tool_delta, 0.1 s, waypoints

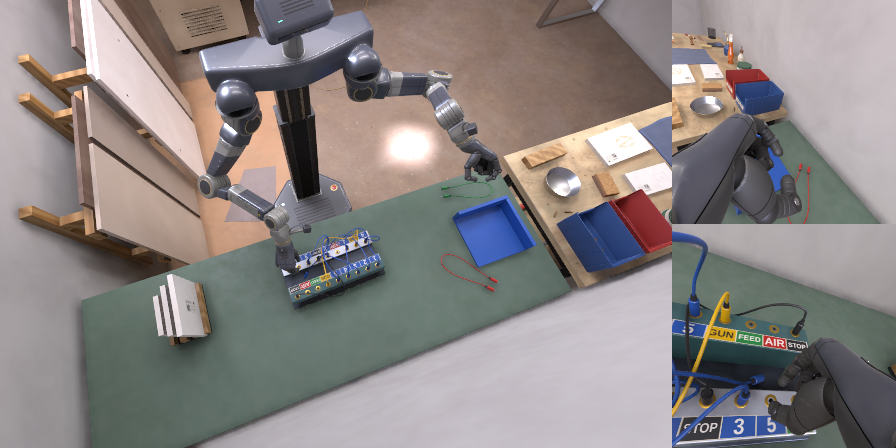R -136 1185 269, 22 97 -1, -4 -1 -100, 11, tips 15 29 124, 15 64 125, 7 44 74, -10 41 66, -21 39 59. L 467 854 458, 4 64 -76, -100 0 -5, 14, tips 18 -27 106, 17 -68 108, 7 -43 74, -10 -40 66, -22 -39 59. Base. Camera 2131, 1 94 35, 100 -1 0

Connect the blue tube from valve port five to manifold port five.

R500500500500501500499t501499500i500500500m500500500r500500500l500500500 L500500500498500501501t500500500i500500500m500500499l500499499 B500501500
